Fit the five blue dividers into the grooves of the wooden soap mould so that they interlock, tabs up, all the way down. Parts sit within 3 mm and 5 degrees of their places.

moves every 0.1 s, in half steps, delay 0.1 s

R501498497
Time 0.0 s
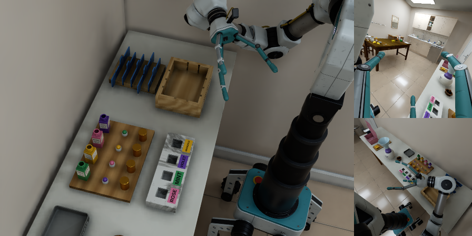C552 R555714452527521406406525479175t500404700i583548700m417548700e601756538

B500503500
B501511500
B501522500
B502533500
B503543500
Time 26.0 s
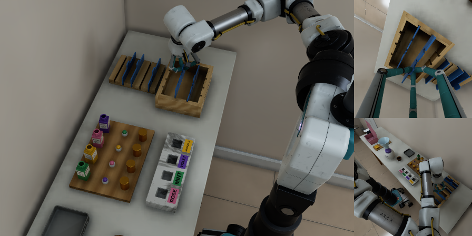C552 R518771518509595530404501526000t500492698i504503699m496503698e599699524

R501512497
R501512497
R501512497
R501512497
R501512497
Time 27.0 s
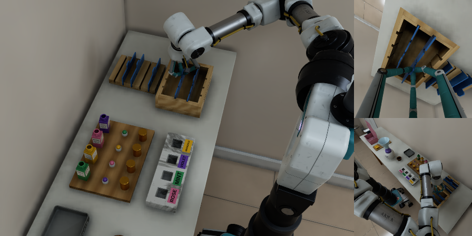C552 R518777518509595530404501526000t500492698i504503699m496503698e599701523

R501512497
R501512497
R501512497
R501512497
R501510497
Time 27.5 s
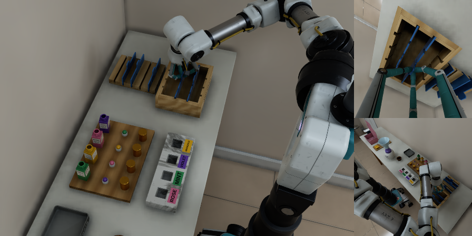C552 R518780518509595530404501526000t500492698i504503699m496503698e599702523

R501506497
R501502497
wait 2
R501500497t500509497i489493495m511493495
R501502497t500500501i500500501m500500501
Rt500499500i501500500m499500500
R501498497t500499500i501501500m499501500
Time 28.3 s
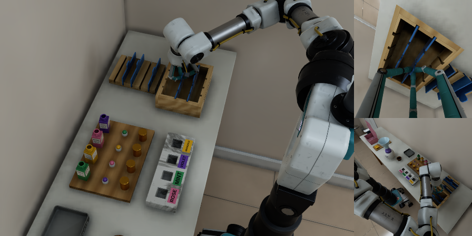C552 R518782518509595530404501526001t500491699i504504699m495504699e599703523

R502484499t500498499i502501499m499501499
R501466497t500498499i502501499m498501499
R494446501502500499500t500493500i508503500m494503500
R480436505504500498500t500495501m493503501e480480505
R443442516510502498500t500497501e444496498
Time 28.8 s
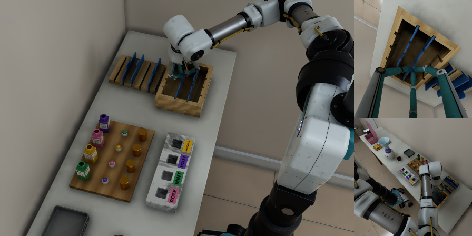C552 R518778518509595530404501526009t500486698i508506699m492506698e599701523

R409458528516502497500e407512487
R388482534520502495500e386524475
R386498535520502495500
R407514529518502496500
R436526519513502498500
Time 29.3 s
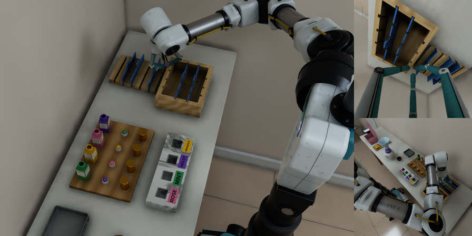C552 R500771525512591539404501528019t500483699i513508699m487508699e580703520

R465530510509500500500
R487528504
R498518501
hold
hold
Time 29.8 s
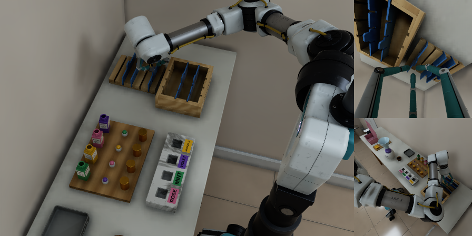C552 R492777528514589544404500528019t500483699i513508699m487508699e572707516

hold
hold
R501518497t500504500i496498500m504497500
R501538497
R503544496t500504500i496498500m504497500
R503534496t500504500i496497500m504498500
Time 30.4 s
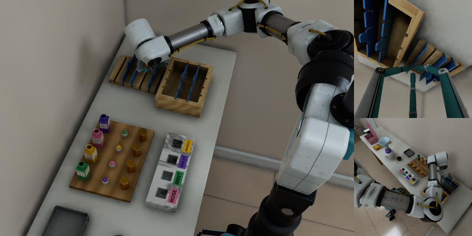C552 R492781528513589544404500528011t500487699i510506699m490506699e572709515

R501518497t500504500i496497500m504498500
Rt500504500i496498500m504498500
Rt500499500i496497500m504497500
Ri496497500m500499500
Rt500505499i495496498m505496498
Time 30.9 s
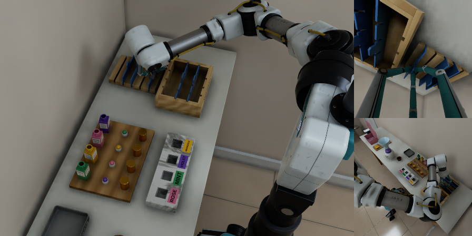C552 R492784528513589544404500528004t500490700i506504700m494504700e572710515

Rt500514495i487492493m514492493
Rt500520492i479488488m523487488
R501494497t500520492i477486487m524486487
R501480497t500518493i478486488
R501462497t500518493
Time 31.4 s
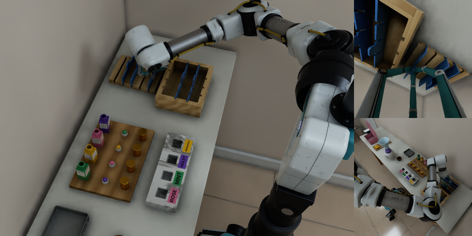C552 R492785528513589544404500528000t500492699i503503699m496503699e572710515

R503432496500498500500
R510410493500490500500e517460523
R530402484500466500500
R551410471500438500500
R568430465500420500500
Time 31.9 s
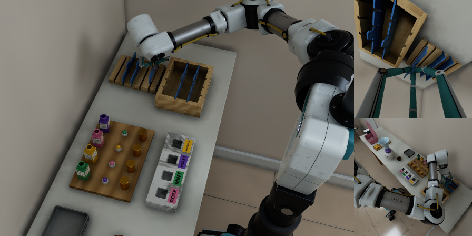C552 R494769527508589546401500517000t500492699i503503699m496503699e579702520

R573448463500410500500
R573466463500408500500
R571476464500408500500
R573484463501408497500
R572488466502408499500
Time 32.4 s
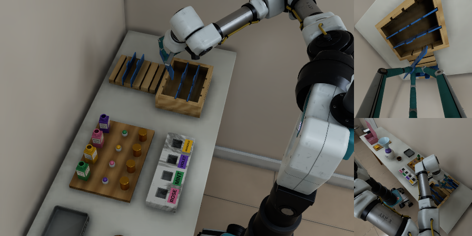C552 R507761520478589541411499453000t500492699i503503699m496503699e610690526

R570496466500406500500
R567502468500408500500
R560506472500418500500
R549514477500432500500
R532524483500454500500
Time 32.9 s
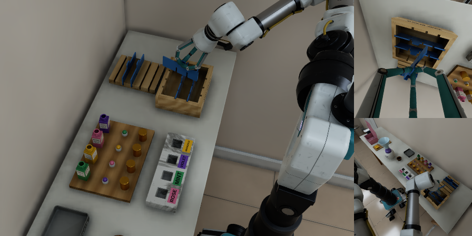C552 R519761513459589522453500412000t500492699i503503699m496503699e633675523

R519532489500472500500
R510534493
R503526496
R501516497
hold
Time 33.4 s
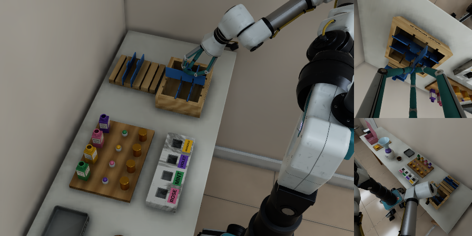C552 R523767511455589513473500404000t500492699i503503699m496503699e638671521

hold
hold
hold
R500500496503498501500
R502504495506496499500
R502508495
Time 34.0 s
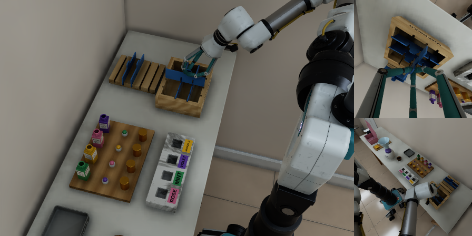C552 R523768511455588513474501403000t500492699i503503699m496503699e638671521

R500510496
R501510497
R501512497
R501512497
R501512497
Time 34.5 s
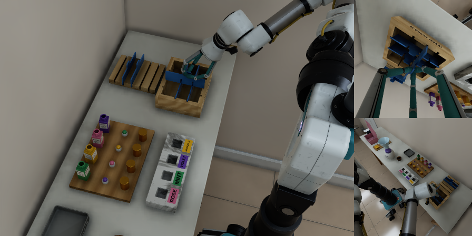C552 R523771511456588514475503403000t500492699i503503699m496503699e637672521

R501512497
R503512496
R500512496
R500512496
R501512497
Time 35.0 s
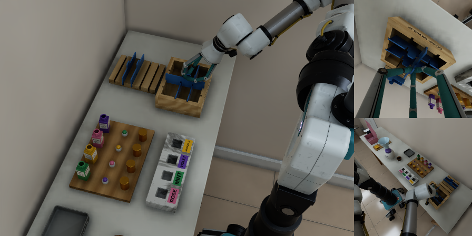C552 R523774511455588514475503403000t500492699i503503699m496503699e636674522

R501512497
R501512497
R501512497
R501512497
R501512497
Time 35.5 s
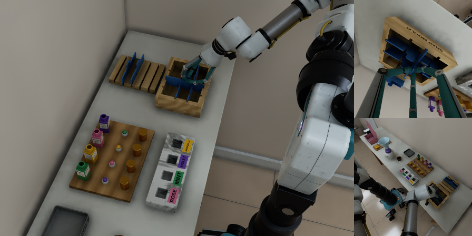C552 R523778511456588514475503403000t500492699i503503699m496503699e635675522

R500512496
R501512497
R501512497
R501512497
R501508497
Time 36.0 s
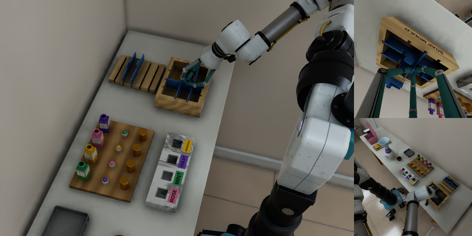C552 R523781511456588514475503403000t500492699i503503699m496503699e634677522

R501504497
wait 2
R501502497t500513495i485490492m516490492
Rt500504499i496497498m505497498
Rt500499500i501500500m499500500
R501496497t500499500i501500500m499501500
R501482497t500498500i502501500m499501500
R497464499500504500500t500498500i502501500m498501500
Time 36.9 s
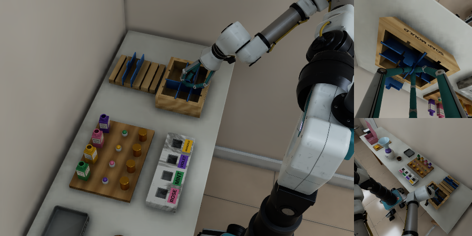C552 R523782511455588514475503403003t500489699i505504699m494504699e634677522

R479444508495516498500t500494500i508504500m493503500
R457434516488534494500t500494500
R423442530480556492500t500497500m495503500
R400458537476574487500i503500500e390560524
R386472543475586485500
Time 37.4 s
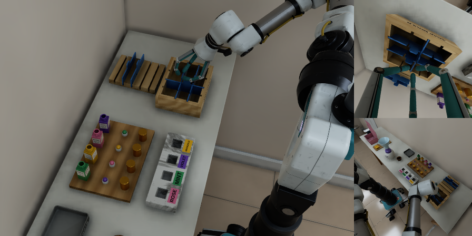C552 R515771515462591516454497411019t500483699i513509699m487508699e625682525

R377480545478592486500
R377486545482596486500
R379492544488598488500
R379496544492598488500
R380500546498598490500
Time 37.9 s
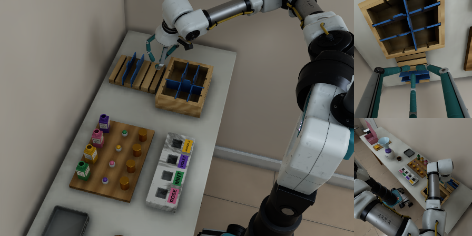C552 R491769526485597521408494461019t500484699i514508699m486508699e588695524

R382506545500594491500e322526443
R392514543505588493500e330516432
R420526532506568495500
R450534520507544497500
R478534510504522500500
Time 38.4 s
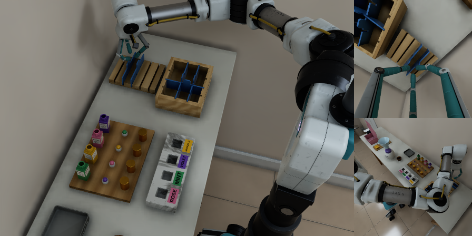C552 R469773534506597524403500523019t500484699i514508699m486508699e556699511

R494530505
R501520502
hold
hold
hold
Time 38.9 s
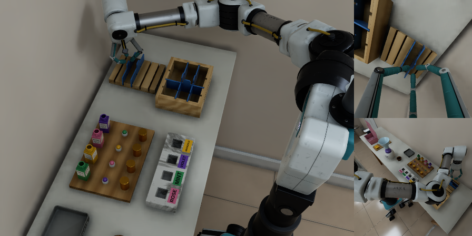C552 R467778536507597525404500529019t500484699i514508699m486508699e554701510

hold
R501514497t500504500i496498500m504497500
R501530497
R501538497
R501532497t500504500i496498500m504498500
R501518497m504498500
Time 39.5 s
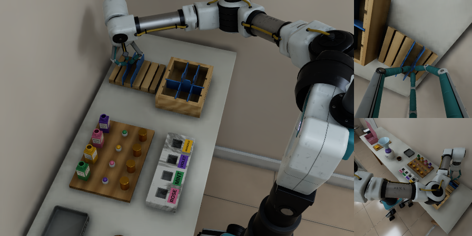C552 R468783536507597525404500528011t500488699i510506699m490506699e554704509

Rt500504500i496498500m504498500
Rt500499500i496498500m500499500
Rm499500500
Ri496497500
Rt500501500i499499500m502499500
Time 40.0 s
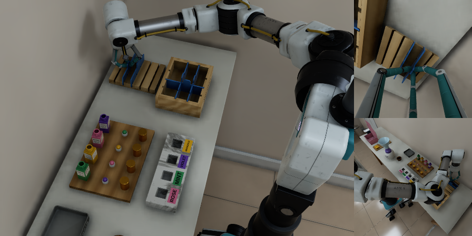C552 R467785536507597525404500528005t500489699i506504699m493504700e554704508

Rt500508498i491494496m511494496
R503494496t500516494i483489491m520489491
R503480496t500519492i478486488m523486488
R501458497
R501420497t500518493i478486488m523487488
